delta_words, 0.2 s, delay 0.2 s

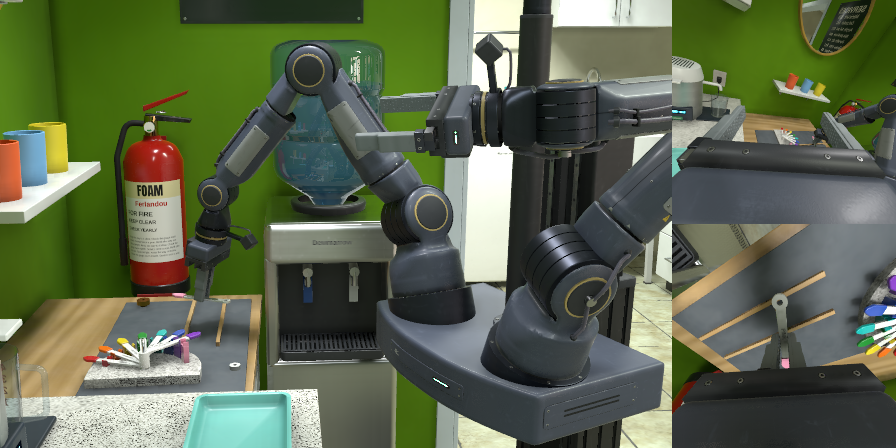R -279 511 1495, -20 98 6, -30 0 -95, 11. L 53 100 953, -94 7 33, 29 -29 91, 110. Base. Camera 600, 0 24 97, 100 0 0

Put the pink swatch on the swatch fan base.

R left 4 up 19 near 41 cw 35 close 11 L right 0 B500500500
